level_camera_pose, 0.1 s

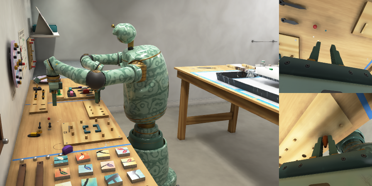R -255 523 1578, 0 100 -1, 20 1 98, 16. L -454 465 1347, -1 100 0, -33 0 94, 30. Base. Camera 557, 1 28 96, 100 -3 0
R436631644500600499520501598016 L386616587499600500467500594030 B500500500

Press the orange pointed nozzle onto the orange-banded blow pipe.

R436628645500600499520501598000
